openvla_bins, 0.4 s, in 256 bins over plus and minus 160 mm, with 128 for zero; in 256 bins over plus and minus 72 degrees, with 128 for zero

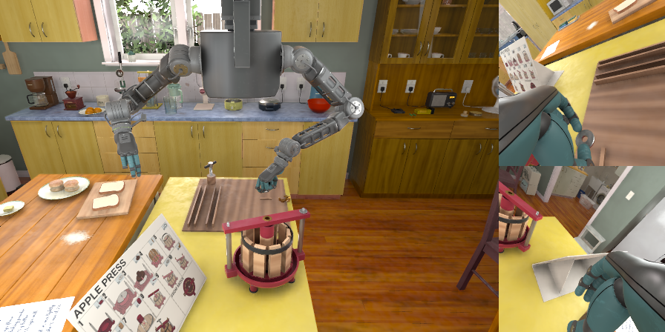R -406 16 1092, 1 90 43, 40 39 -83, 36, tips 15 22 124, 24 72 126, 6 72 125, -10 40 66. L 76 115 1351, 0 90 44, 83 -25 50, 11, tips 18 -28 107, 18 -64 108, 6 -45 64, -10 -41 58. Base. Camera 1692, 0 -90 -44

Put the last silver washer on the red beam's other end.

128 128 128 128 128 128 95 128 128 128 128 128 128 128 128 128 128 128 128 128 128 128 128 128 128 0 128 128 128 128 128 128 128 128 128 128 128 128 128 128 103
